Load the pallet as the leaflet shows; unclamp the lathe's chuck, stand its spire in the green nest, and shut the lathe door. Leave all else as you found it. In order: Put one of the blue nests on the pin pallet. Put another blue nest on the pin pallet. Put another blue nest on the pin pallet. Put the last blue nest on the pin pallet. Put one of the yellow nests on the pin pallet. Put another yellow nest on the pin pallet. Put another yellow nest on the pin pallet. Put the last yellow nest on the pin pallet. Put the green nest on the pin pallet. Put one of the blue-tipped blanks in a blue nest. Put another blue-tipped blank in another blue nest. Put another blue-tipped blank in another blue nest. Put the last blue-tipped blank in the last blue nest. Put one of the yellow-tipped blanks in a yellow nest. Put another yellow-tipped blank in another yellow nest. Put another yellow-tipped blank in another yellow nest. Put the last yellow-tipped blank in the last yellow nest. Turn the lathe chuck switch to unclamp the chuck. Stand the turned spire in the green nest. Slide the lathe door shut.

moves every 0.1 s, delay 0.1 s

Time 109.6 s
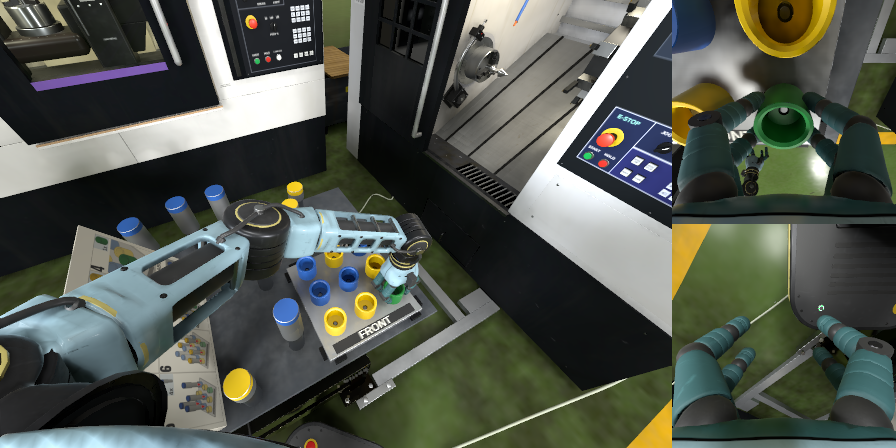C548 R560748225500600500404500529063t519460631i519540631m481540631r481460631e573617224 L539659338500600498588501547034t519525630i519474631m481474631r481526631e471575314 E517549

hold
Lt499490498i501518495m501518495r501483495
L499499499t500497500i500506499m500506499r500494499
Lt500501500i500499500m500499500r500501500
Lt500503500i500497500m500497500r500503500
Lt500504500i500495500m500495500r500504500
Lt500512500i500488500m500488500r500512500
hold
Lt500507500i500493500m500494500r500507500
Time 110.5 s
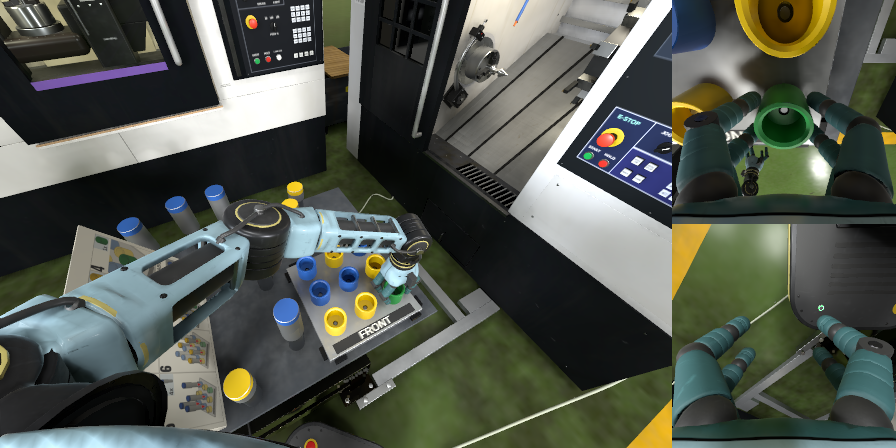C548 R560748225500600500404500529063t519460631i519540631m481540631r481460631e573617224 L539659337500600498588500547046t519531631i519469631m481468631r481532631e472575314 E517549

L499494500r500502500
L498482500
L492469503
L479457508501500501500
L465453515
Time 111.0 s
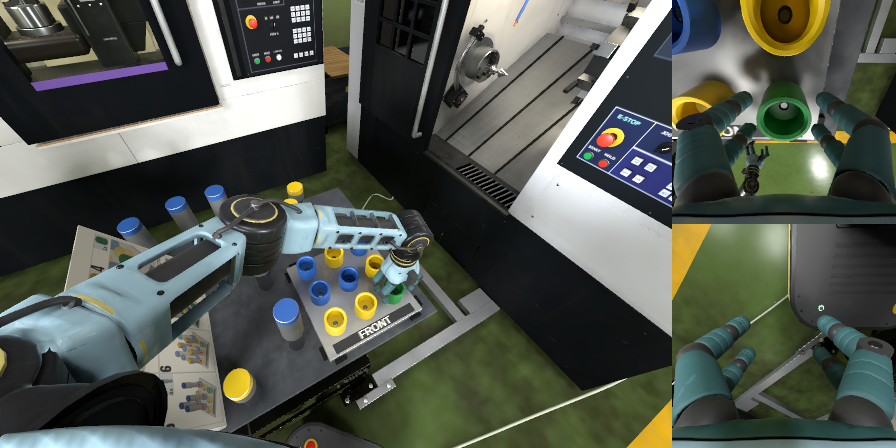C548 R560748224500600500404500529063t519460631i519540631m481540631r481460631e573617224 L539656338500600499588500547060t519538631i519462631m481462631r481538631e470573315 E517549

L452455521501500501500
L444461525501500501500
L439468527501500502500
L436473528502500502500
L435477529
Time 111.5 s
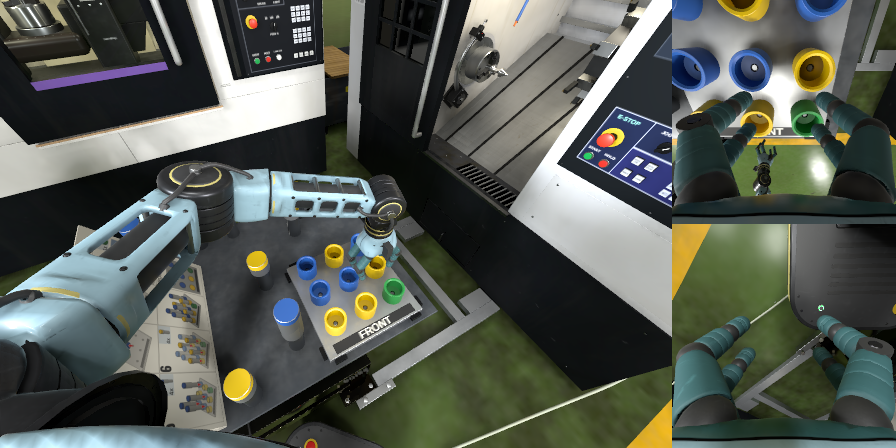C548 R560748224500600500404500529063t519460631i519540631m481540631r481460631e573617224 L524639345500600501588500547060t519538631i519462631m481462631r481538631e451564322 E517549

L434479529502500502500
L433480529
L433481529502500502500e455486492
L434482529502500502500e458485490
L434482529502500502500
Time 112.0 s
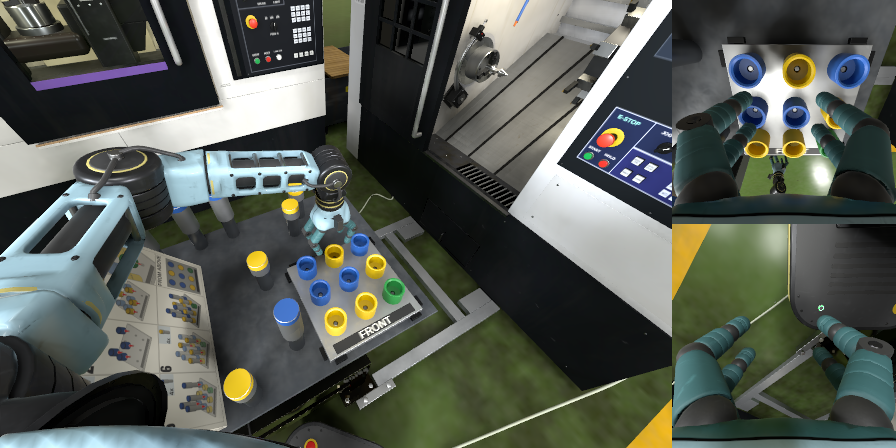C548 R561748224500600500404500529063t519460631i519540631m481540631r481460631e573617224 L495629358498600504588500547060t519538631i519462631m481462631r481538631e430558321 E517549

L434482529502500502500
L435482529502500502500
L435482529503500502500
L435483529
L434483528503500502500
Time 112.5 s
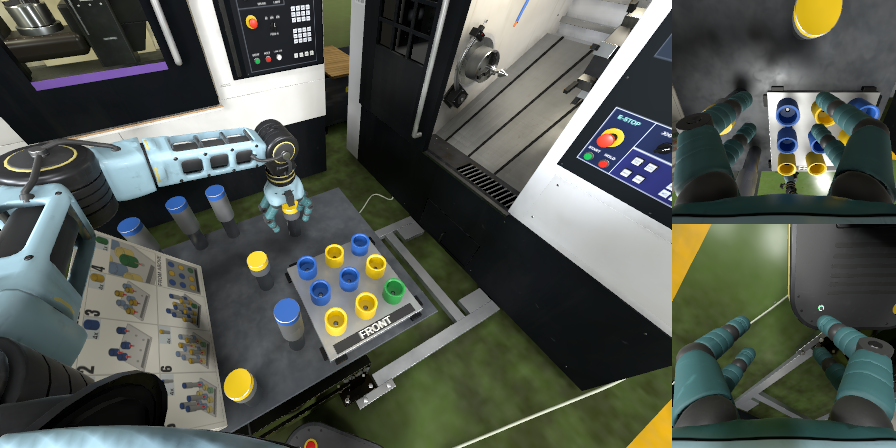C548 R561748224500600500404500529063t519460631i519540631m481540631r481460631e573617224 L469622370496600507588500547060t519538631i519462631m481462631r481538631e415554316 E517549

L434484528
L435484529503500502500
L435484529
L435485529503500502500
L438487527503500502500
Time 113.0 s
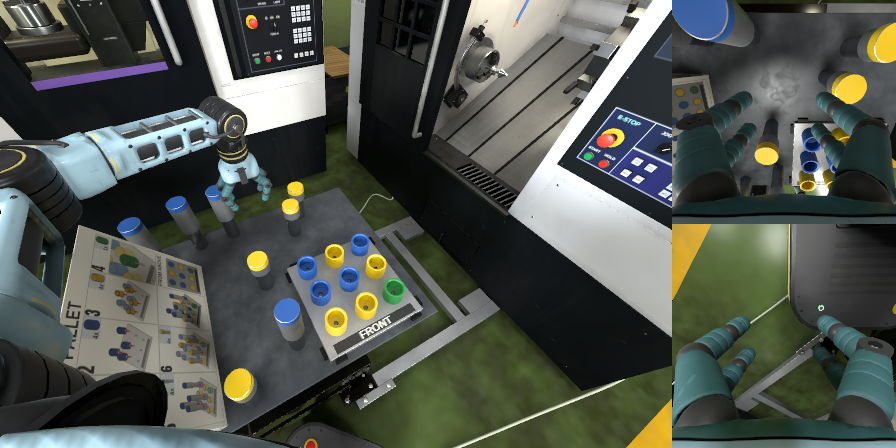C548 R561748224500600500404500529063t519460631i519540631m481540631r481460631e573617224 L445617381495599509589500547060t519538631i519462631m481462631r481538631e407552311 E517549

L443490525
L453495520503500501500
L465500515
L477503510
L488502505
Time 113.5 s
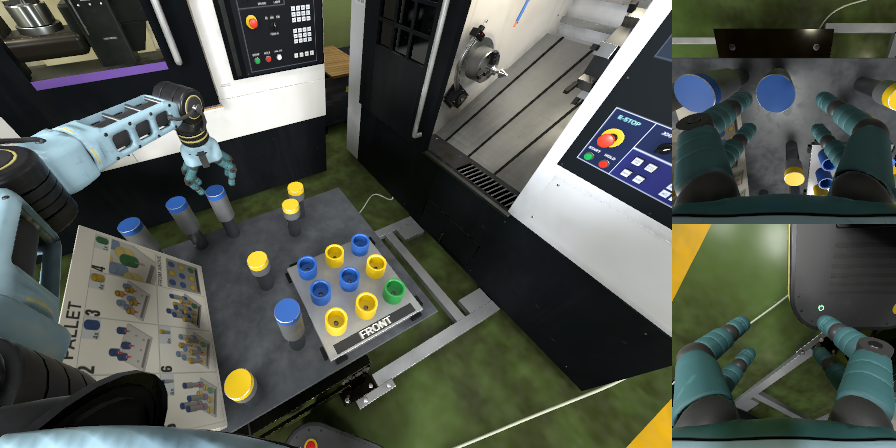C548 R561748224500600500404500529063t519460631i519540631m481540631r481460631e573617224 L420613392494599512589500546060t519538631i519462631m481462631r481538631e407552310 E517549

hold
L500499499501500501500
L501499499
hold
L501500499
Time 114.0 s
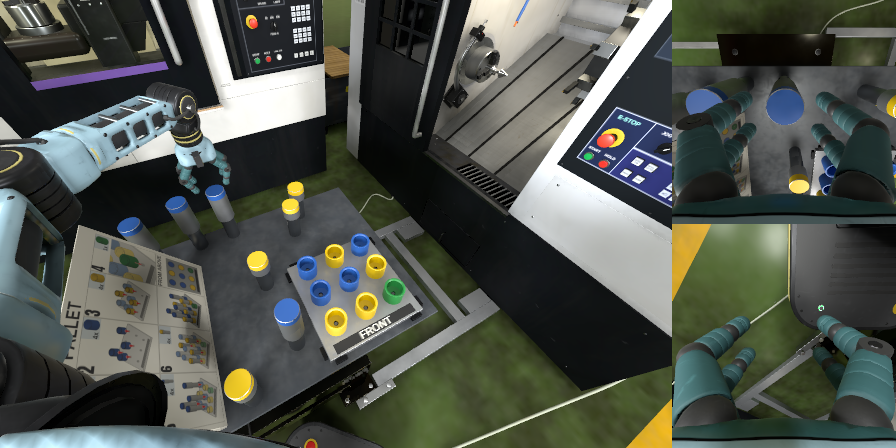C548 R561748224500600500404500529063t519460631i519540631m481540631r481460631e573617224 L417614393493599513589500546060t519538631i519462631m481462631r481538631e407552311 E517549

L501507498
L502516498500499500500
L502527498
L502535498
L502535499
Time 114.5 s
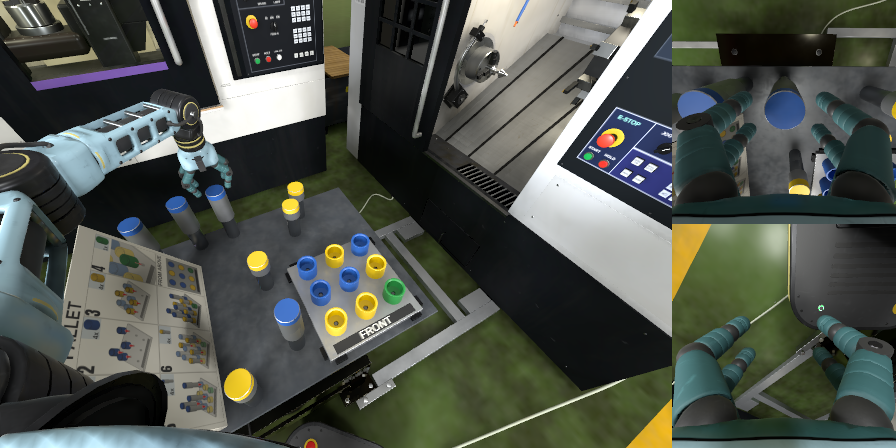C548 R561748224500600500404500529063t519460631i519540631m481540631r481460631e573617224 L417618393493599513588500547060t519538631i519462631m481462631r481538631e408554311 E517549

L501530499
L501519498e504504502
L501510498501500501500
hold
hold
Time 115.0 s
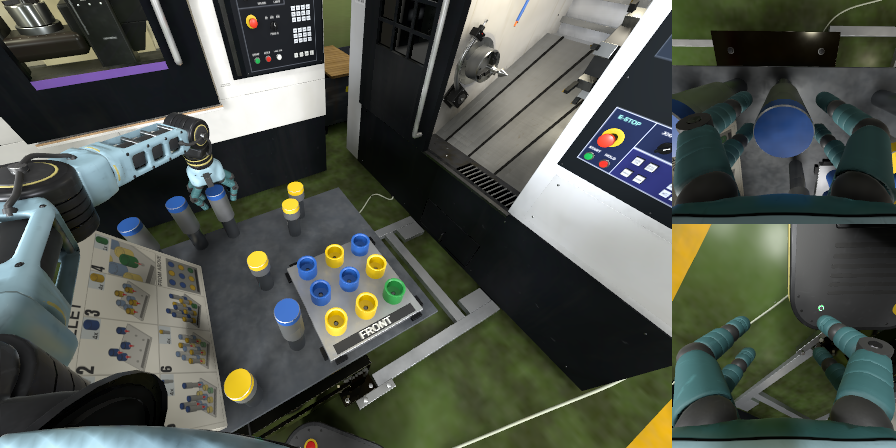C548 R561747224500600500404500529063t519460631i519540631m481540631r481460631e574617223 L418629393493599513588500547060t519538631i519462631m481462631r481538631e410557312 E517549

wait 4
L502498498
hold
L502498498
hold
hold
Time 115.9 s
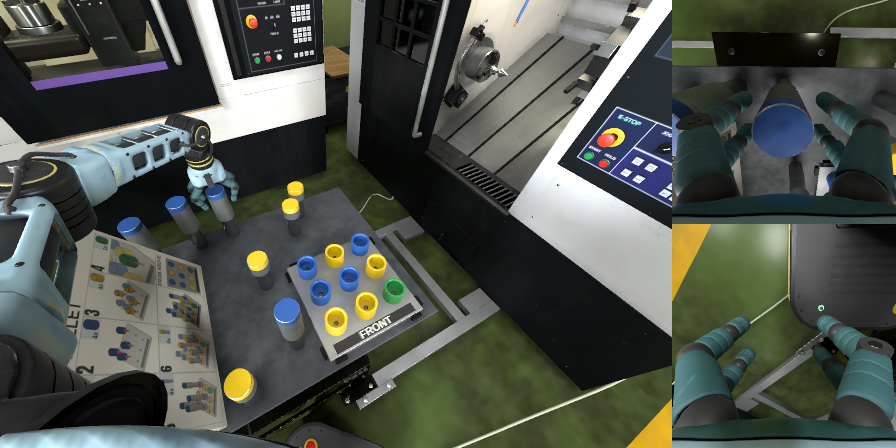C548 R561747224500600500404500529063t519460631i519540631m481540631r481460631e574617224 L418629393492599514588500547060t519538631i519462631m481462631r481538631e410557312 E517549

Lt500489500i500510500m500510500r500489500
Lt500488500i500512500m500512500r500488500
Lt500488500i500512500m500512500r500488500
Lt500488500i500513500m500513500r500488500
Lt500497499i500505499m500505499r500495499
Lt500491497i500516495m500517495r500484495
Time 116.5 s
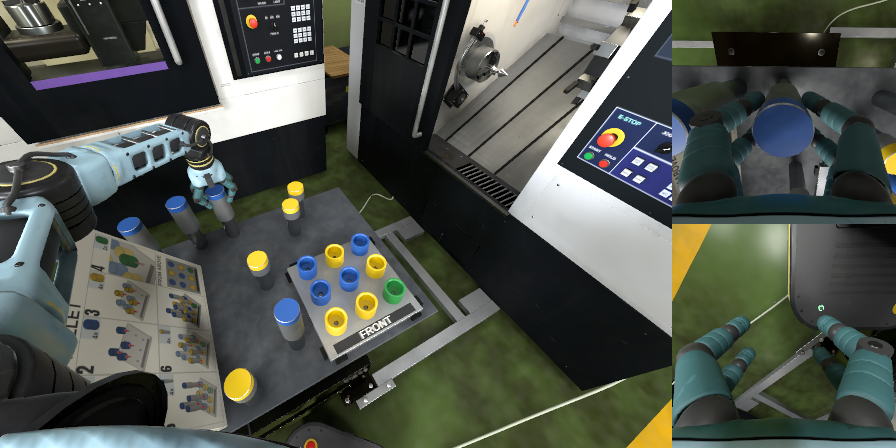C548 R561747224500600500404500529063t519460631i519540631m481540631r481460631e574617224 L418629393492599514588500547033t519524631i519475632m481474632r481525632e410557312 E517549

Lt500481492i500531486m500532486r500470487
Lt499475489i500539479m500540479r500461480
Li500537480
Lm500538480
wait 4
L501497499
hold
hold
L501485498
L503473497
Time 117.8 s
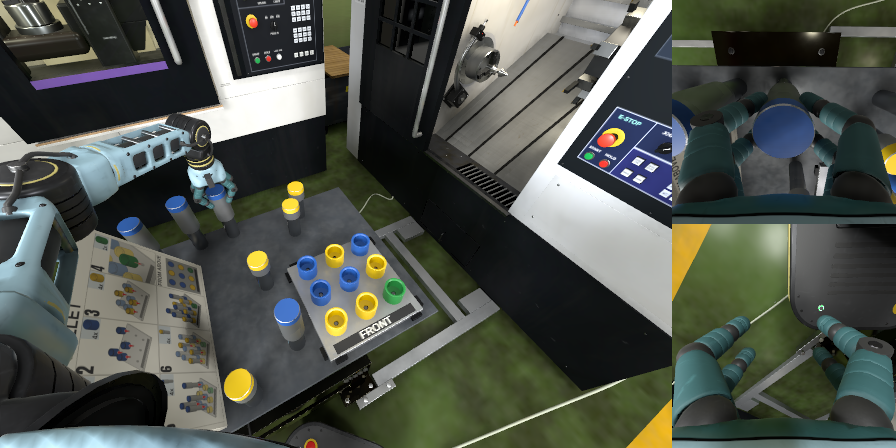C548 R561747224500600500404500529063t519460631i519540631m481540631r481460631e574617223 L418629393492599513588501547028t519522630i519477631m481476631r481523631e410557312 E517549

L511460490
L523453480
L537458469
L549467462
L557477460499500499500
